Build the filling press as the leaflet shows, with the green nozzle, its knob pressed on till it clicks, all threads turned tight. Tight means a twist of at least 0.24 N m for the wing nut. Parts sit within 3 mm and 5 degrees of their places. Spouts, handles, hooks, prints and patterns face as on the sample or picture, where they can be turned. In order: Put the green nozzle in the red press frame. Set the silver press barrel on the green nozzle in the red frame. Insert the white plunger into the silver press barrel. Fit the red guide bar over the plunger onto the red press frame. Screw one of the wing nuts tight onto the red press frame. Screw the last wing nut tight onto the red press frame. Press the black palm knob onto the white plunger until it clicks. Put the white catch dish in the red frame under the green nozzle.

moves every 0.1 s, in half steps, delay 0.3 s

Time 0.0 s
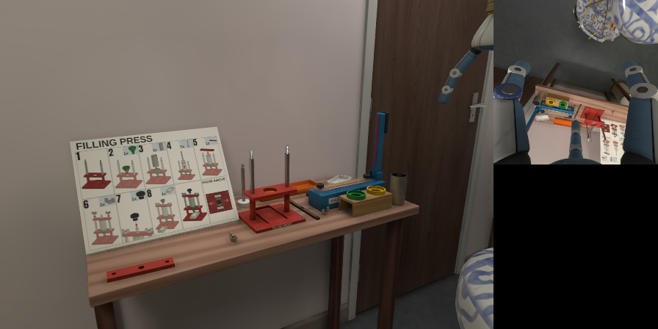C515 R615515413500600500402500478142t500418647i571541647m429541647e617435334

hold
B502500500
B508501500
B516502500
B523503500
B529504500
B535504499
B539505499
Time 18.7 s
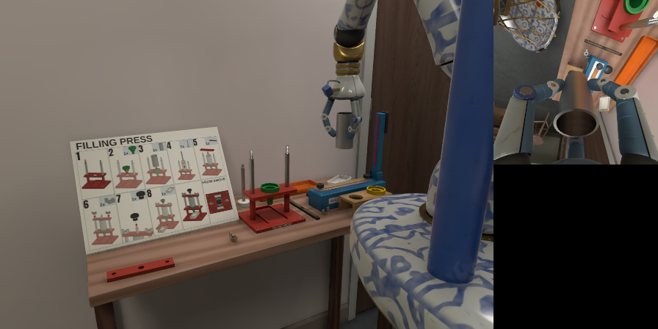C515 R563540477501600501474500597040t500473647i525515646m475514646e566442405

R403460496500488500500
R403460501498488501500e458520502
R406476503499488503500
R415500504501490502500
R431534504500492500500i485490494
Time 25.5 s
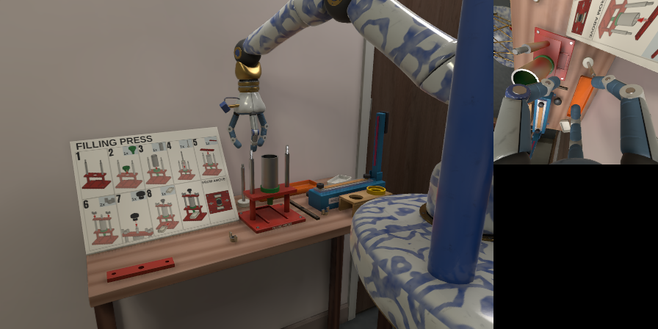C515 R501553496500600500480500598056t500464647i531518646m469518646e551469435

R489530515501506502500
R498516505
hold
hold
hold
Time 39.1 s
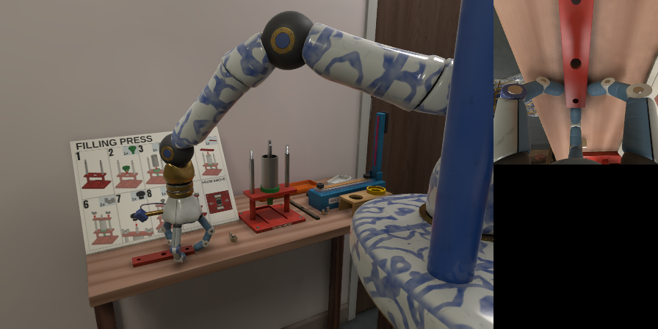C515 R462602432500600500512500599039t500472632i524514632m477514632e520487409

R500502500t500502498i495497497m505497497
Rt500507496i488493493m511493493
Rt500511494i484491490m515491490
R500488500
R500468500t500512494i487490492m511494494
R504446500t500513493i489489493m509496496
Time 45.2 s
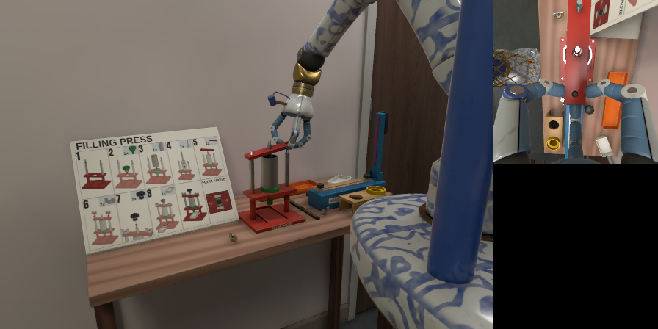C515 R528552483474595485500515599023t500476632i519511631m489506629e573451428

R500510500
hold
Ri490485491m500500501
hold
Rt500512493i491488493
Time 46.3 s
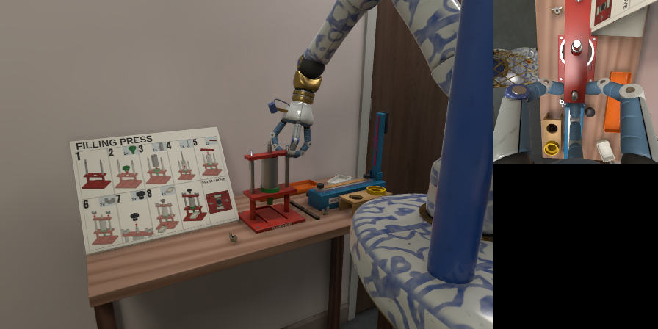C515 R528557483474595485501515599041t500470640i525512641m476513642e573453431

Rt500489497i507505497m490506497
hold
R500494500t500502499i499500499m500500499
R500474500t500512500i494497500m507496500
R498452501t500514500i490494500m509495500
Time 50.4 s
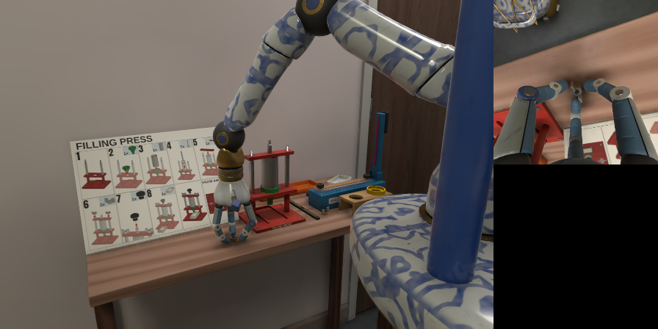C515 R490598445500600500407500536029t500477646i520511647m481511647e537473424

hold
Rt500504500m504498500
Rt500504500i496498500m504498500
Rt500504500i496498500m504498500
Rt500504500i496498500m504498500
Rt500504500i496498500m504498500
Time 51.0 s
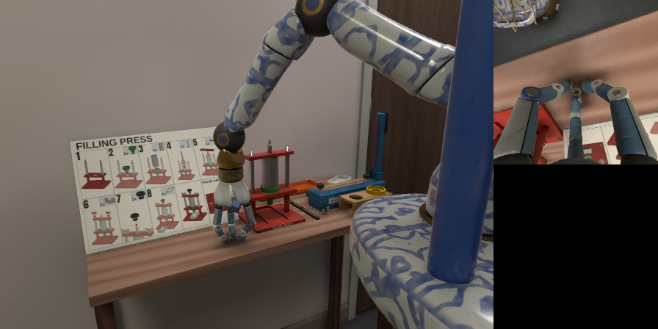C515 R490598445499600500407499536021t500481646i517509646m484509646e537473424

Rt500502500i500501500m504498500
Rt500499500m505498500
Rm505497500
Rt500503499i496498498m504498498
Rt500510496i488493494m510494494
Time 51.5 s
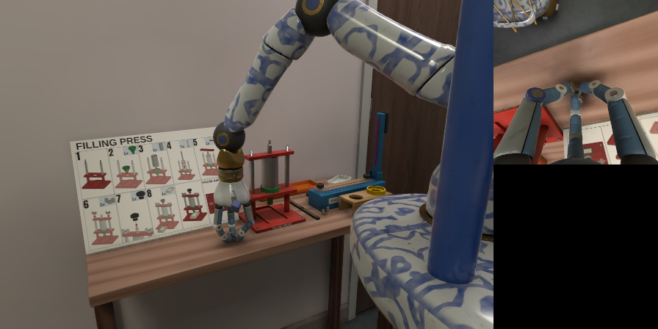C515 R490598445499600500407499536015t500485647i515508647m487507647e537473424

Rt500516492i481489489m516491488
R499502498t500517492i480488488m518489487
R499492498t500516492
R499474498m516490489
R500450500
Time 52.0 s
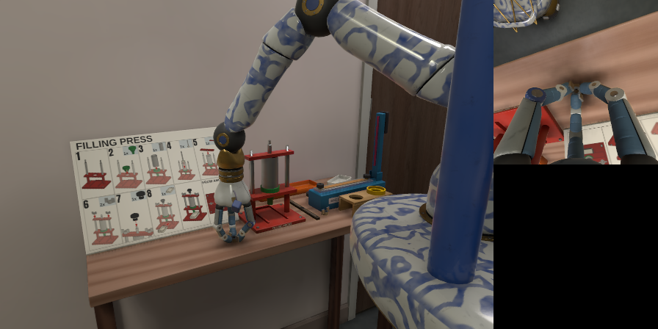C515 R490599445500600500407500536010t500486646i513508646m492505645e537473424

R501434502e522460480
R502420504500496500500
R502410506499490498500
R506404510499484498500
R509402518500478500500
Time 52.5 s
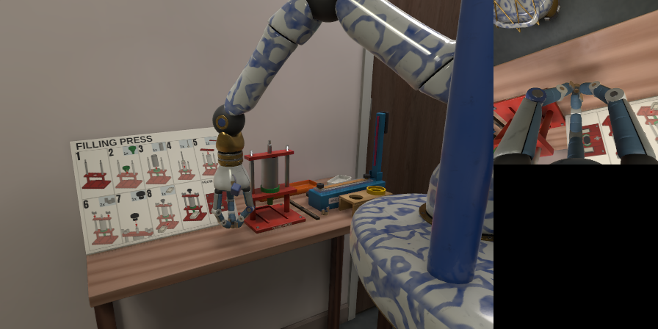C515 R490587445499600500406499535010t500486646i513508646m492505645e540466422

R512406525498468501500
R517410536499458498500
R523418547499444498500
R530426557500430500500
R530438563500424500500t500516491i482487488m515490490
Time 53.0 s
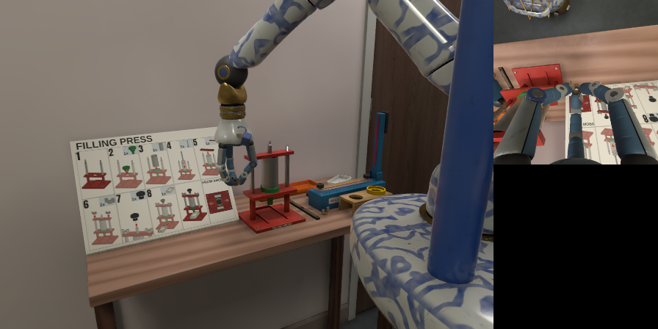C515 R492560450499600500401499513010t500486646i513508646m492505645e553454418

R529450561499422498500
R526466552500434500500
R520484537500454500500
R511504521500472500500
R503520507
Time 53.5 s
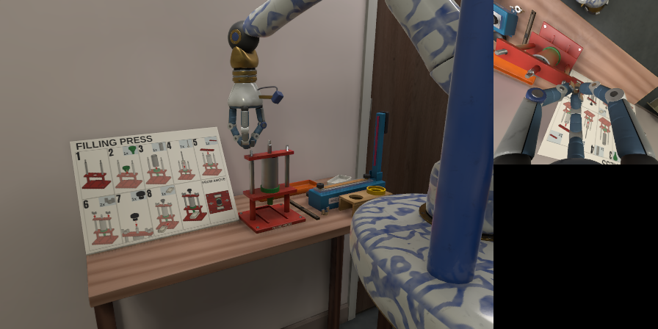C515 R501542467499600500417499444010t500486646i513508646m492505645e565451424

R500522500
R500510500
Ri482486487m515491490
hold
hold
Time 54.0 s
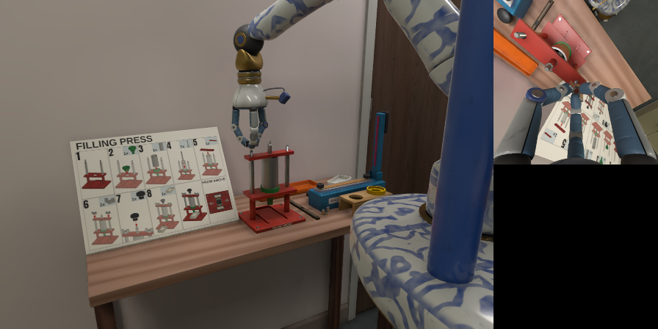C515 R502545470499600500425499434010t500486646i513508646m492505645e565453427

R498504501
R496508502
R497512503
R499514503m514490491
R500516500
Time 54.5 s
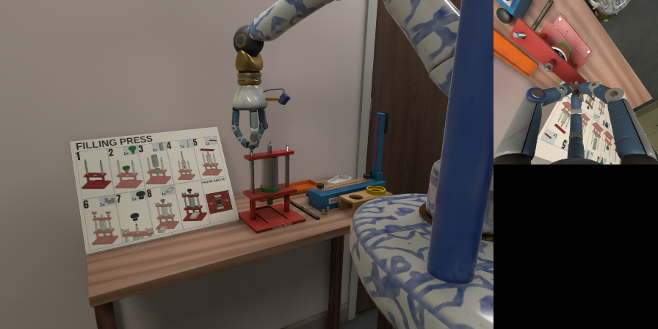C515 R502545470499600500425499434010t500486646i513508646m492506645e565453427

R500516500500502500500
R501508502500522500500
R501502502500548500500
R503502503500576500500
R505502502502598499500
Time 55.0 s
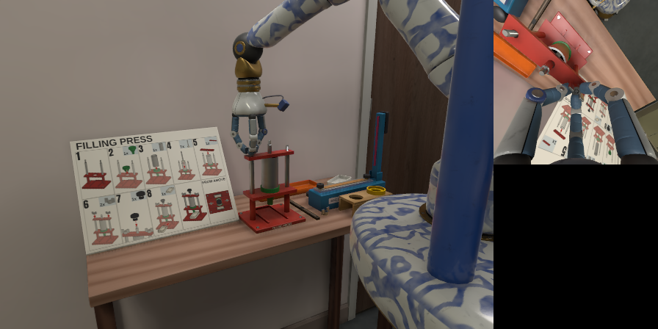C515 R502549471499600500420499440010t500487646i513508646m492506645e564454428

R507502501502608499500
R507502501500610500500
R508502499500610500500
R507502497500610500500i480488487
R507502497500610500500
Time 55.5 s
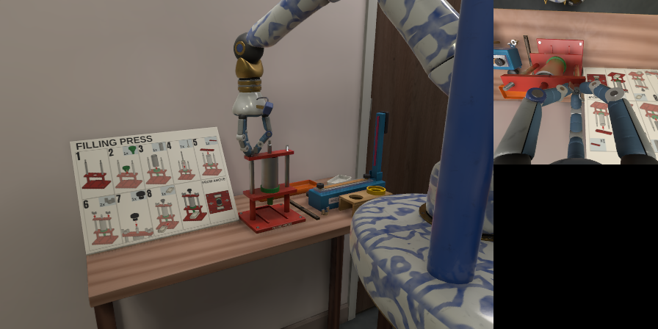C515 R502549471499600501401499514010t500487646i514508646m492506645e561453424

R507502495502608499500
R505502496502588499500
R505502496500562500500
R506502498499534498500
hold
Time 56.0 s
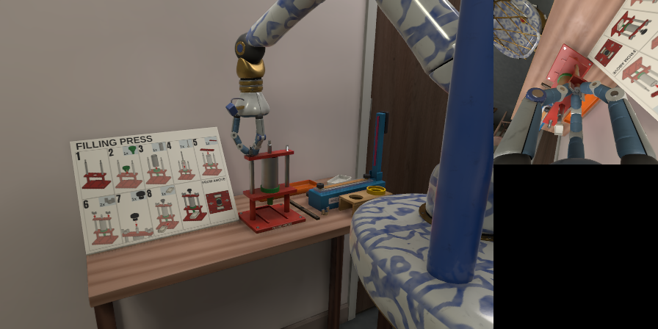C515 R503549470500600501460499592010t500488645i514508646m492506646e557452419

hold
R504502498t500511494i484490491m510492493
R503500501t500504498i494497497m503497498
R500496504498500501500t500499500i501500500m499500500
R495494509t500499500i501501500m499501500
R492490512t500499500i501501500m498501500
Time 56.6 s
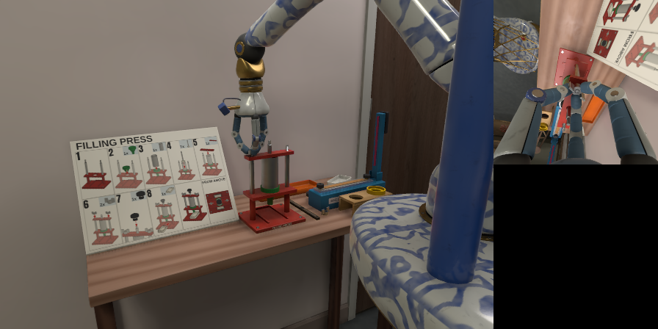C515 R503549470500600501480499598010t500487645i514508646m492506645e556452418

R486490514500498500500t500500499i502502500m498502500
R470492512500488500500t500499498i505503500m493504500
R453494513501476502500t500494497i510506500m487510500
R454498525501470502500t500496497m487509499
R479502539500470500500t500495497i505503500m491505500
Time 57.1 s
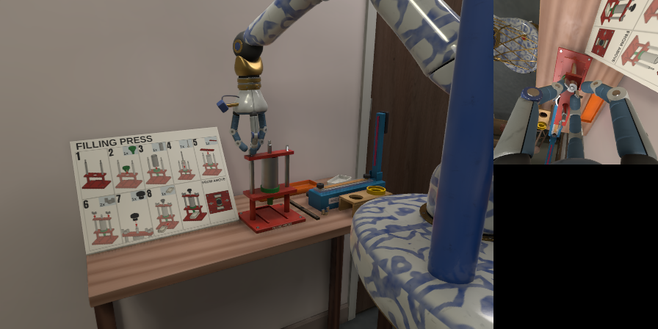C515 R501547473501600500476500597025t500475649i517510646m484508647e554455420

R507500538500470500500t500497499m497501501
R524500527500470500500
R535498505500470500500m501499500
R538498482501470502500t500500501
R524500462501470502500t500500501
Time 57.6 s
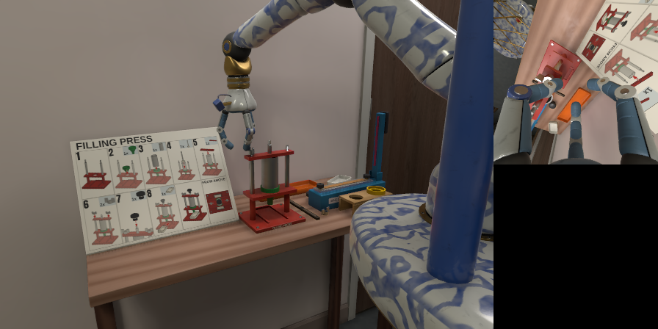C515 R497547481501600500449500586043t500469645i525514646m475515647e552460426

R504500451500470500500
R479500454499470498500t500499501
R462500466497470499500
R452502487497472499500t500500501
R454502510500472500500
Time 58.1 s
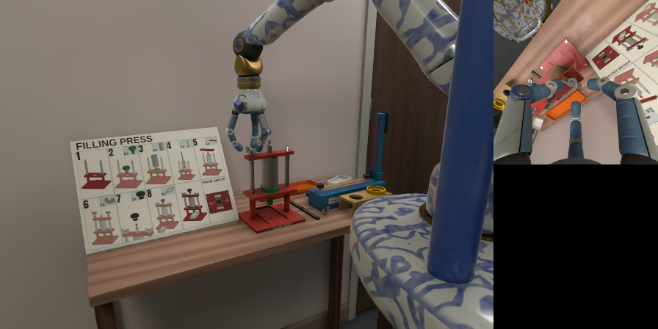C515 R501547473500600501429499570041t500471646i525514646m475514646e558454422

R470500527500470500500t500502500
R491500536500470500500t500503500
R516500534501470502500
R534500521501470502500t500503499
R542500496500470500500t500501500
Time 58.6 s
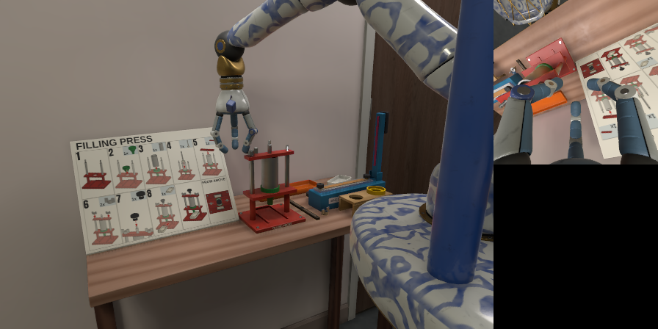C515 R491547473501600500412501547042t500469647i525514646m475514646e552459425

R539500473500470500500
R521498457500470500500t500498500
R503498449500472500500t500497500
R479500453500472500500
R463500468497470499500
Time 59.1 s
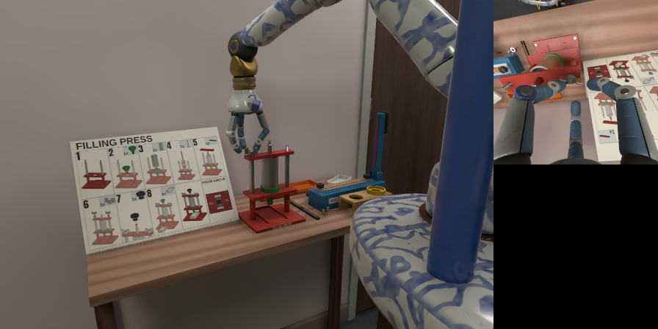C515 R500548472500600501401500516040t500474646i525514646m475514646e559454425

R456502492497470499500
R460502514500470500500t500501500
R480500530500470500500
R502500538500470500500
R525500531501470502500t500501500
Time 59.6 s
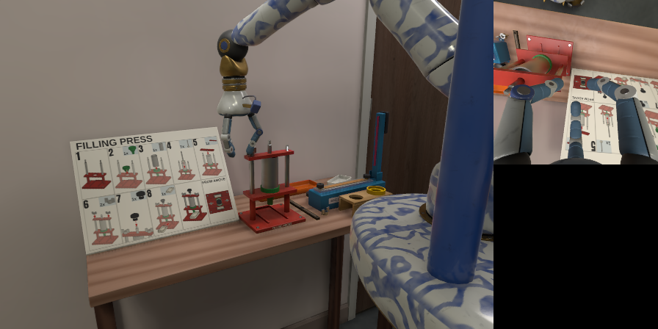C515 R491548466500600500401500488042t500470647i525514646m475514646e556457425

R543500515501470502500
R547500489500470500500t500499501
R541500468500470500500
R522500452500472500500t500498501
R500498448499472498500
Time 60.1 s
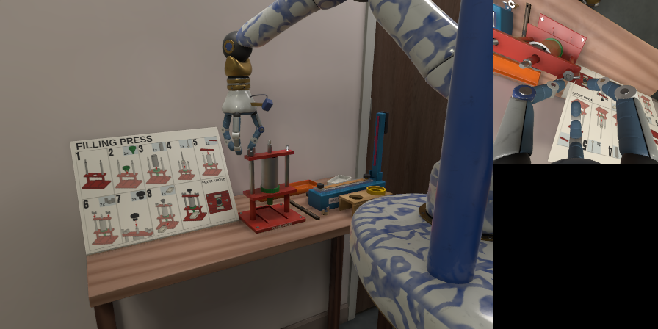C515 R497548472500600500407500462040t500473646i525514646m475514646e559457429

R477500460499470498500
R464500476497470499500
R463500500498470501500t500502499
R470500521500470500500
R490500534500470500500t500502499
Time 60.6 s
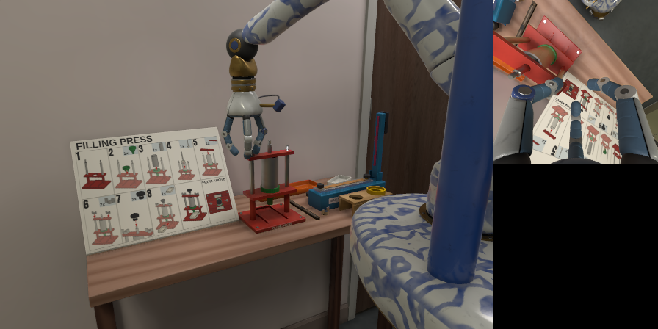C515 R497548460500600500424500435042t500469648i525514646m475514646e562453425

R512502540500470500500
R535500529501470502500
R546500513500472500500
R532500504500484500500
R512500502t500498500
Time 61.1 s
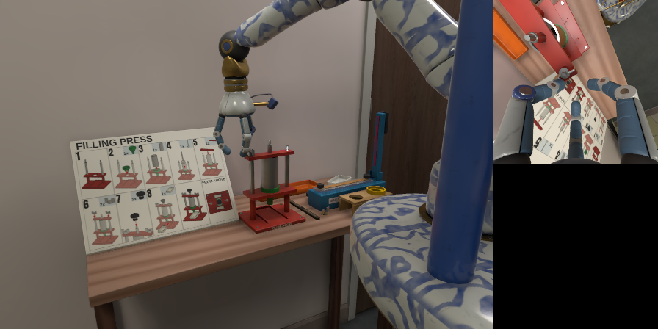C515 R495548467500600500444500417040t500473646i525514646m475514646e561457429

hold
hold
R509490494
R516480491
R511480500
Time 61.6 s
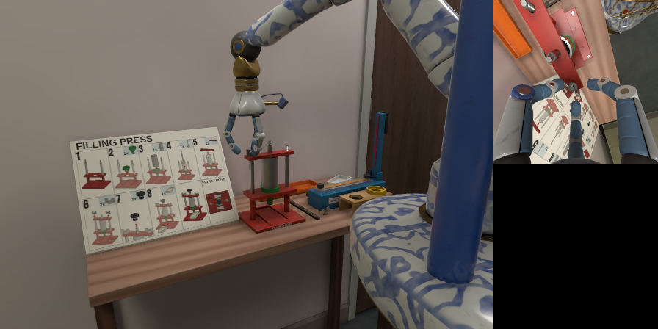C515 R501548469500600500452500412041t500471646i525514646m475514646e565455430

R501488513t500501500
R497494514
hold
hold
hold
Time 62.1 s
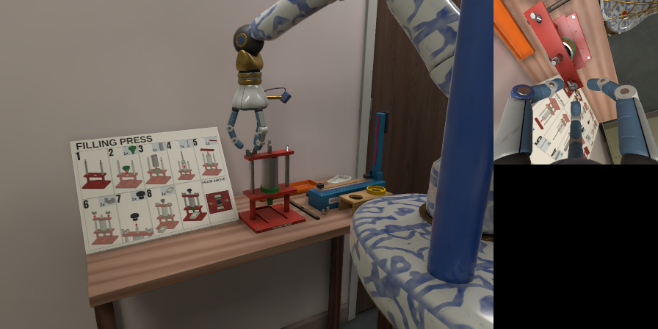C515 R502544470500600500452500412041t500471646i525514646m475514646e567453429

R498502501500492500500t500502500i499499500m502499500
R498506501500486500500t500504500i497498500m504498500
R499514503500488500500t500504500
R501520502500492500500t500504500i497498500m504498500
R500520500t500504500i497498500m504498500
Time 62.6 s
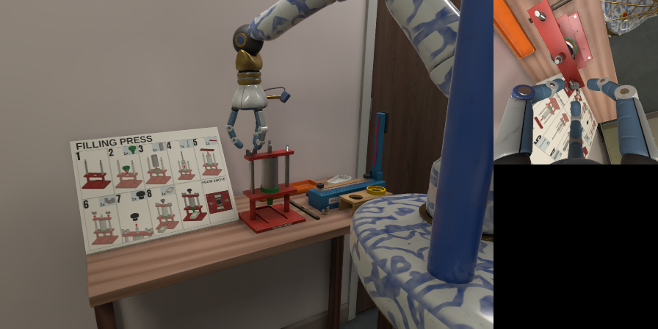C515 R502545470500600500456500410039t500472646i524514646m476514646e567454429

R500516500t500504500i497498500m504498500
R500508500500504500500t500504500i497498500m504498500
R500502500500514500500t500504500i496498500m504497500
R500500500500530500500t500504500m504497500
R502498499500548500500t500504500i496498500m504497500
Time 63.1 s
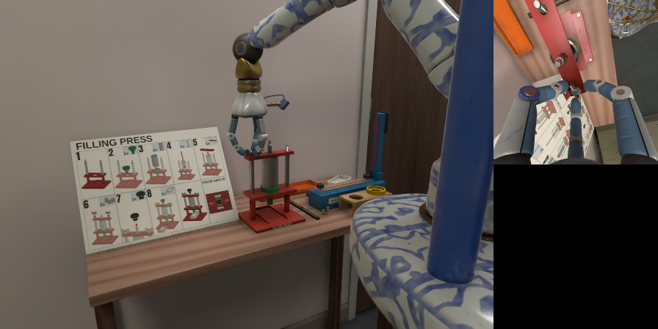C515 R502549470500600500460500408027t500479646i520511646m482511646e566455431

R502498499500572500500t500504500i496498500m499500500
R502500499500594500500t500505500
R501500497500602500500t500505500i496498500m498501500
R501500497500604500500t500506499i501500500
R500500496500604500500t500507499
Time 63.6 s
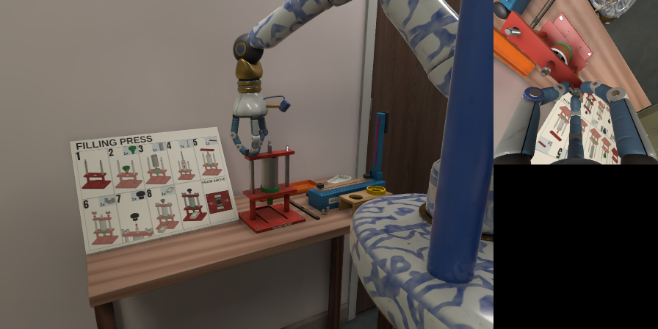C515 R502550470500600500422500437018t500483647i515509646m485508647e565455429

R498500494502604499500t500507499
R496500491500604500500t500508499i499500500
R494500490500604500500t500509498
R489502489500604500500t500509498
R485502491501600502500t500510495i489495495m508496497
